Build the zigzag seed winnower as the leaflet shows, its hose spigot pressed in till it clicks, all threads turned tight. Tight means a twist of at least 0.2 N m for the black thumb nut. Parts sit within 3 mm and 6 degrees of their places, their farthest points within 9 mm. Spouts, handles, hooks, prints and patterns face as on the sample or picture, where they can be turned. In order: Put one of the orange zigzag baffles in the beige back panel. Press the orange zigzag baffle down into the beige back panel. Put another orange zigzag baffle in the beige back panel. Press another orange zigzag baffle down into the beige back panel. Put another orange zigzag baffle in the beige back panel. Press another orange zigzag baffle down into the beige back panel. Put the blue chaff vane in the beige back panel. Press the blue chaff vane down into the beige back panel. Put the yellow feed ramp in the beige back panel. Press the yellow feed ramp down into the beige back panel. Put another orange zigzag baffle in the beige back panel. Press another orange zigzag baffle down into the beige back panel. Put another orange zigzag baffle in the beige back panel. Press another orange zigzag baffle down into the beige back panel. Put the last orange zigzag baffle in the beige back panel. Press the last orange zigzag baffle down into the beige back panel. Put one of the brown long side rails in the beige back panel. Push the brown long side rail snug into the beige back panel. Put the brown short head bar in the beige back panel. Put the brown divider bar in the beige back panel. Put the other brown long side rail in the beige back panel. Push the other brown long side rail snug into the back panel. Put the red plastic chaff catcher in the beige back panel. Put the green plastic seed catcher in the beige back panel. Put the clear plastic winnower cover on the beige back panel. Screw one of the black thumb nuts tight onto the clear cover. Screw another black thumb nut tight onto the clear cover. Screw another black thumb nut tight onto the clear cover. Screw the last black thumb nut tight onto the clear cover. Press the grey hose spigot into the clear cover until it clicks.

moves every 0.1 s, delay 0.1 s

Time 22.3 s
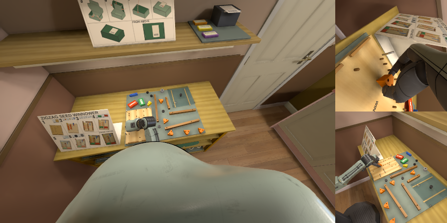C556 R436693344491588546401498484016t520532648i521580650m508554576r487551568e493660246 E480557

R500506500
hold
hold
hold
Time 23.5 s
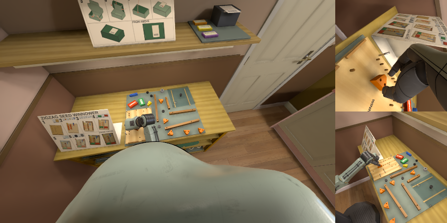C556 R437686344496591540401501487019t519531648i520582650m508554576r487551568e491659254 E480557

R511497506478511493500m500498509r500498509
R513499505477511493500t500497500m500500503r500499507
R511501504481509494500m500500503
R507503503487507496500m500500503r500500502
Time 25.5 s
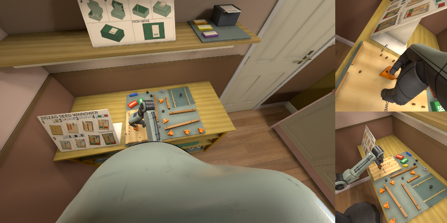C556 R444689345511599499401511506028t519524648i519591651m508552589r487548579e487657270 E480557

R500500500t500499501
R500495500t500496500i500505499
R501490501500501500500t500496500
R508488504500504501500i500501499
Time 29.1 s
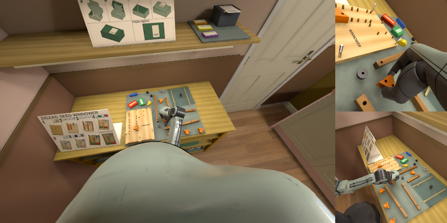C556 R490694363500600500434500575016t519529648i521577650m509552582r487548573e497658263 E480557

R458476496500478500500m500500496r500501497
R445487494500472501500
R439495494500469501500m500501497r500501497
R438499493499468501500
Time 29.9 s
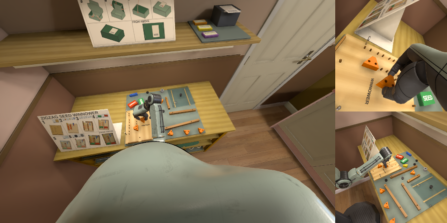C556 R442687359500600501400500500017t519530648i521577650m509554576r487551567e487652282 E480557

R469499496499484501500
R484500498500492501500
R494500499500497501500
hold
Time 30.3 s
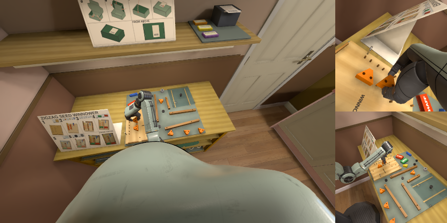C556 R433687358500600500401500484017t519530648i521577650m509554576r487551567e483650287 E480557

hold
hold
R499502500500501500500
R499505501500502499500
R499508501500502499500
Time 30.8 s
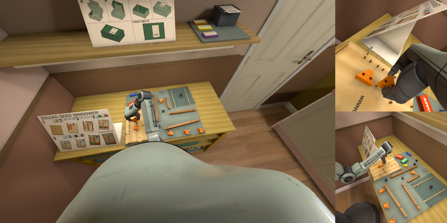C556 R433687358500600500401500484017t519530648i521577650m509554576r487551567e483650287 E480557

R499510500t502512498r500501500
R500511499
R500510499
R500508500
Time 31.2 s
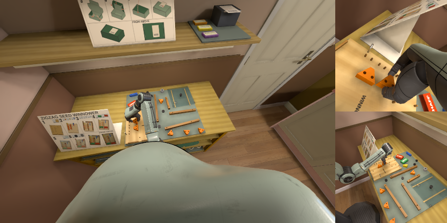C556 R433692358501600500401501486017t520529648i521577650m509554576r487552567e483651286 E480557

R500507500
R500506500
R500506500
hold
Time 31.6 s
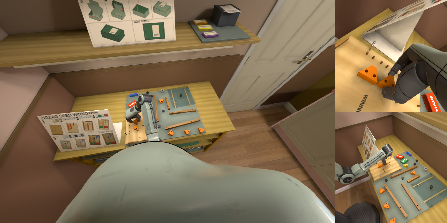C556 R432694358501600500401500486017t520529649i521577650m509554576r487552567e483651286 E480557

hold
hold
R500500500t501510498i501491498
R500499500500500499500t500503499i500497499
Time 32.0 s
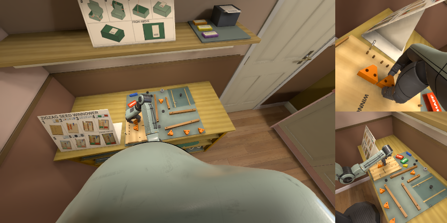C556 R432695358501600500401501486017t520529649i521577650m509554576r487552567e483651285 E480557

R500494500t500499500i500501500
R501487500
R507479501501500498500t500499500
R514476502501500495500t500499500i500501500
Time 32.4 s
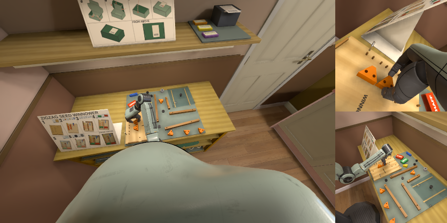C556 R433691358502600500401502486019t520528649i521579650m509554576r487552567e483651286 E480557

R519485503501500494500t500497500i499505500m500499504r500498504
R520497503500500493500t500494500i499509500m500499508r500497507
R514506502500500495500t500495500m500498509r500497508
R506511501t500498500m499500507r500499507
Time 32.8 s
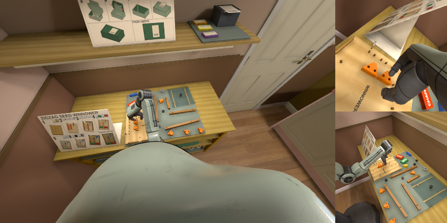C556 R441686359511599502402511486026t520524648i520585650m509552582r487549572e483650287 E480557

R501514500500500499500t500501500m499500505r500499505
R500514500r500500504
R500515500m500500503
R501519500i499502500
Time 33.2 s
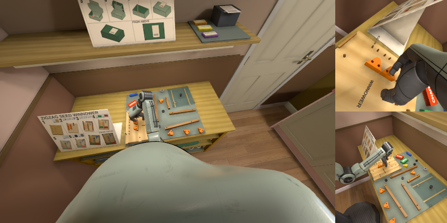C556 R441690360511599502402511486026t520524648i520586649m508552588r487548579e484650287 E480557

R502519500
R503517500i499505501
R503508500i499506502
R503498500i499507503
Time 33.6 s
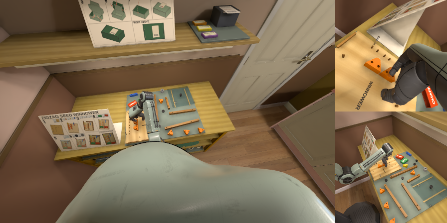C556 R441691360509600502401509486025t520524648i520585648m508552590r487549580e484651288 E480557

R501497500i499507502
Ri499505501
hold
Ri500502500
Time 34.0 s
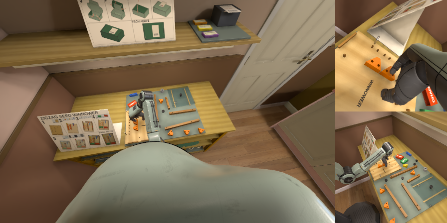C556 R442690359511599502402511486028t520524648i519591651m508552590r487549580e484650287 E480557

R500499500t500498500i500502500
R500495500t500495500i500504500
R502490499500501500500t500496500i500502499
R510487496500503501500i500500499
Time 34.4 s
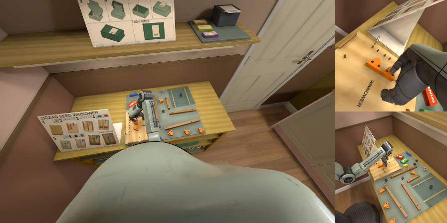C556 R442688359512599502402512486033t519521648i519594651m508552590r487549580e484650287 E480557

R519489493500507501500
R532494488500512502500i500499500
R544498485500515502500
R551500482500518502500
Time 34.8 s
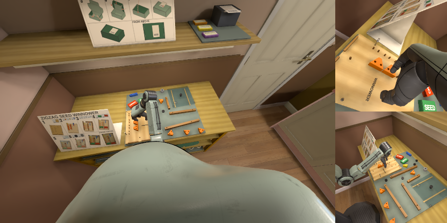C556 R453684355509600501400509500033t519520648i519593650m508552590r487549580e490654278 E480557

R553501480500519503500
R554501480500519503500
R554501480500519502500
R554501480500520502500
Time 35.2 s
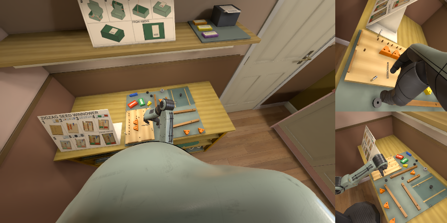C556 R476684346504600499404504528033t520520648i519593650m508552590r487549580e496658262 E480557

R553503480500520502500
R550509481500518501500
R544516483501515500500
R531517489501511500500
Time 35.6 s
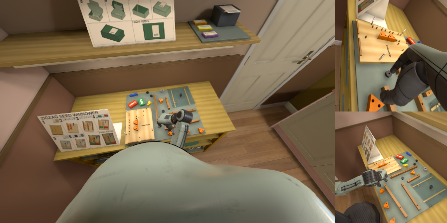C556 R498687338500600500416500554033t520520648i519593650m508552590r487549580e496660250 E480557

R519514493500507500500
R509509497
hold
hold
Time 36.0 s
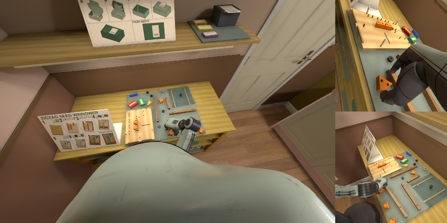C556 R505692335499600500421499561033t520520648i519593650m508552590r487549580e495660247 E480557

hold
R500506501500500499500t500503500i500497500
R500514501t500505500i500495500
R500516500i500495500
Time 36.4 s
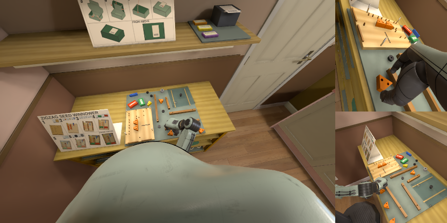C556 R505694335500600500421500561032t520521648i519592650m508552590r487549580e495660247 E480557

R500514500t500504500i500495500
R500510500t500503500i500495500
R500506500t500503500i500495500
R500502500t500503500i501495500
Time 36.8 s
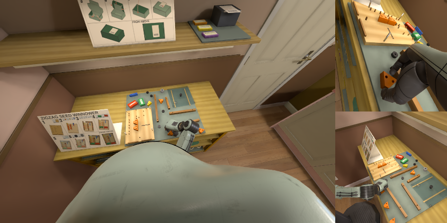C556 R505699335500600500421500561024t520526649i520586650m508552590r487549580e494660246 E480557

Rt500504500i501495500
Ri501495500
R500500500t500504500i500495500
Rt499500500i500498500
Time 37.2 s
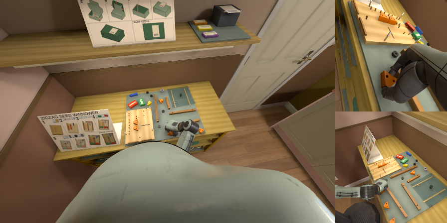C556 R505699335500600500421500561018t520529649i521581650m508552590r487549580e494660246 E480557

Rt500504499i500496499m500500499
R500499500t501509498i501492498m500500497r500500497
R500495500t501513497i501488497m500500496r500500496
R499488500m500500496
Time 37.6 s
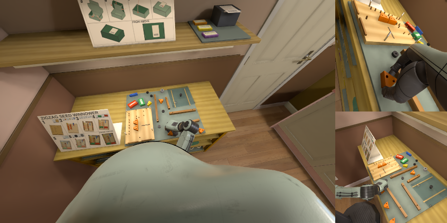C556 R505699335500600500421500561016t520530648i521579650m508552588r487549578e494660246 E480557

R497476501t501513498i502488497m500500496r500500497
R493468501500498500500m500500496r500500497
R481467503500494500500m500500496r500500497
R468471505499491500500t501512497m500500496r500501497
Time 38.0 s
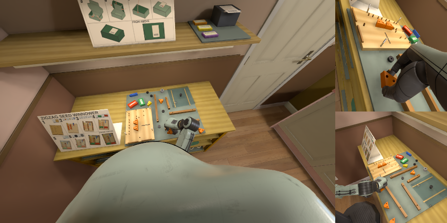C556 R503688336501600501419500559015t520531649i521579650m508552583r487549574e495660249 E480557

R456481508499488500500m500500496r500501497
R448491509500485501500
R444497510500484501500m500501497r500501497
R443500510500484501500
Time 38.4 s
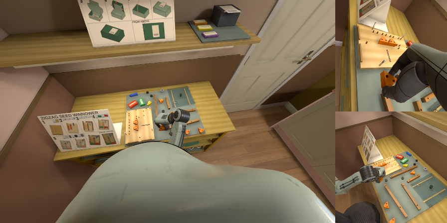C556 R483681339501600500409501542015t520531648i521579650m508552578r487550570e495659256 E480557

R443501509500484501500
R444501509500484501500m500501499r500501498
R444500510500483502500
R443500510500483502500
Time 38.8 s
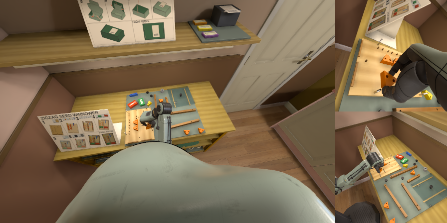C556 R458681343502600500402502519016t520531648i521579650m508554576r487551568e492658266 E480557

R443501510500484501500
R444501510500485501500
R450500509501486502500
R458500507501488502500
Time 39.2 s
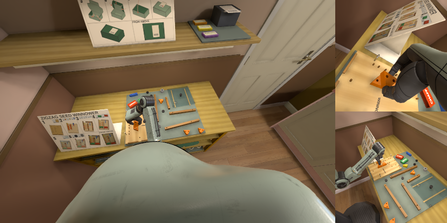C556 R433681348502600500400502495016t520531648i521579650m508554576r487551567e483654279 E480557

R471505505500492501500
R483510503500495501500
R493513501
R499513500
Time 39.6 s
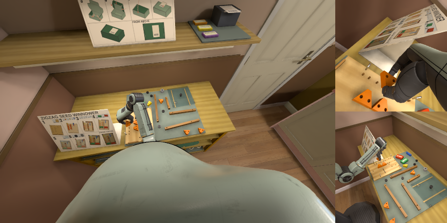C556 R422684349501600500401501483016t520531648i521579650m508554576r487551567e480652283 E480557

R501508500
hold
hold
R500501500501501500500
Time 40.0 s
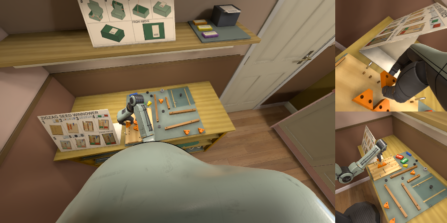C556 R422686349500600500401500483016t520531648i521579650m508554576r487551567e480652282 E480557

R500502500501502500500
R500506500
R500510500
R500511500
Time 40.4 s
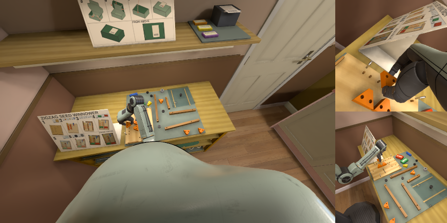C556 R422688350500600501401500485016t520531648i521579650m508554576r487551567e480652281 E480557

R500510500
R500508500
R500508500
R500506500
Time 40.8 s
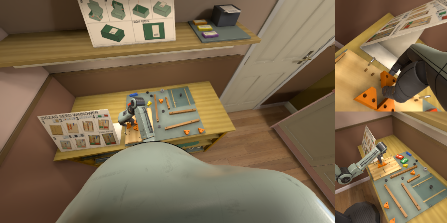C556 R422693350500600501401500485016t520531648i521579650m508554576r487551567e481653280 E480557

R500505500
hold
Rt502512497i501488497
hold
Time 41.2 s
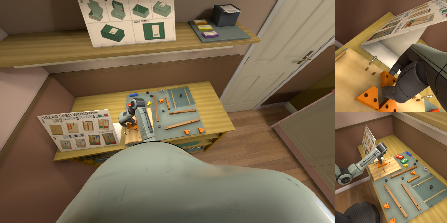C556 R422694350500600501401500485016t520531648i521579650m508554576r487551567e481653280 E480557

hold
R500500500t501506499i501494499
R500498500t499500500i501500500
R500492500500501499500t500499500
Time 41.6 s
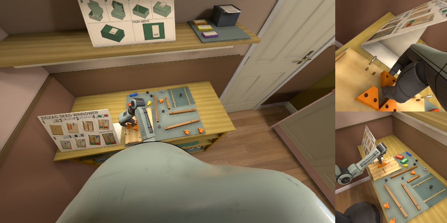C556 R422694350500600501401500485017t520531648i520579650m508554576r487551567e481653280 E480557

R501486500500502499500i500501500
R506479500500506497500t500499500
R511478499500510494500t500498500i499502500m500500501r500499501
R512487499500512492500t500495500i499506500m500499506r500498506
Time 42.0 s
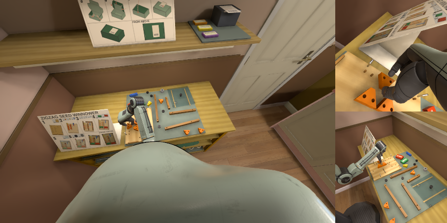C556 R424687350504600501400504492018t520530648i521580650m508554576r487551567e481653279 E480557

R511498499500512493500t500495500i499507500m500500507
R506506499500508496500m500500507r500499506
R502511499500503498500m500500507r500499507
R501513500m500500503r500499506
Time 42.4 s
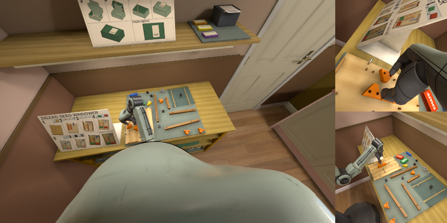C556 R428687349512599500401512506027t520525648i520588650m508553584r487549574e481654277 E480557

R500512500m500500503
R500511500m500500502r500500502
R500512500
R501515499i500502500m500500502
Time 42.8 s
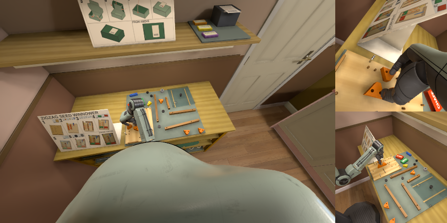C556 R428690349511599500401511506026t520524648i520586650m508553588r487548579e481654276 E480557

R502518499
R503519499i499505501
R503516499i499506502
R503507499i499508503m500499501
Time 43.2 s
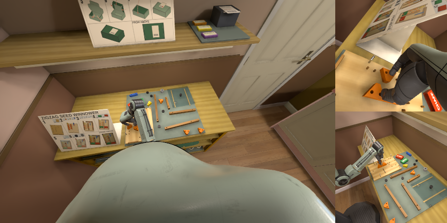C556 R427691350509600501401509506025t520524648i520584648m508553589r487548580e481655276 E480557

R503498499i499509503
R502497500
R500499500i499506501
Ri499503500
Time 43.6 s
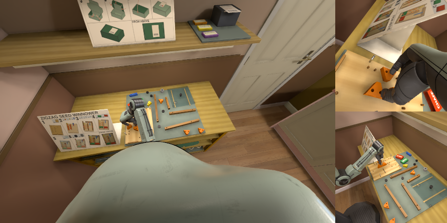C556 R428689349512599500401512506028t520524648i519591651m508552590r487548580e482654276 E480557

hold
R499499500t500501500i500495499
R499494501i501495499
R499487503500501500500t500505500i501491499m500500498r500500499
